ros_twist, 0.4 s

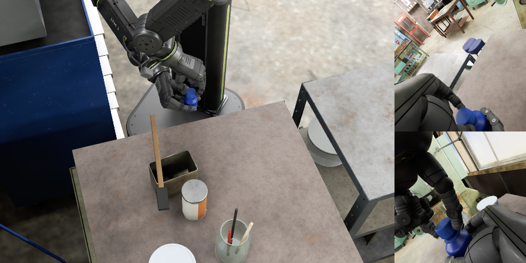R 439 258 308, -15 95 -27, 99 16 0, 12, tips 13 21 104, 14 53 105, 5 39 51, -9 36 47, -19 35 42. L 438 250 349, -1 1 -100, 30 -95 -1, 12, tips 12 -21 105, 13 -55 106, 5 -37 62, -8 -34 55, -18 -33 50. Camera 1146 614 1349, -50 -25 -83, -45 89 1

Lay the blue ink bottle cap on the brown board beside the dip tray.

right_twist: {linear: {x: 0.000, y: 0.000, z: 0.000}, angular: {x: 0.00, y: 0.00, z: 0.00}}
right_gripper: {position: 0.000}
right_thumb: {thumb_x: 0.000, thumb_y: 0.000, thumb_z: 0.000}
right_index: {index_x: 0.000, index_y: 0.000, index_z: 0.000}
right_middle: {middle_x: 0.000, middle_y: 0.000, middle_z: 0.000}
right_ring: {ring_x: 0.000, ring_y: 0.000, ring_z: 0.000}
right_little: {little_x: 0.000, little_y: 0.000, little_z: 0.000}
left_twist: {linear: {x: 0.000, y: 0.000, z: 0.000}, angular: {x: 0.00, y: 0.00, z: 0.00}}
left_gripper: {position: 0.000}
left_thumb: {thumb_x: 0.003, thumb_y: -0.027, thumb_z: -0.008}
left_index: {index_x: 0.003, index_y: 0.019, index_z: -0.009}
left_middle: {middle_x: 0.000, middle_y: 0.000, middle_z: -0.007}
left_ring: {ring_x: 0.000, ring_y: 0.001, ring_z: -0.003}
left_little: {little_x: 0.000, little_y: 0.000, little_z: -0.005}
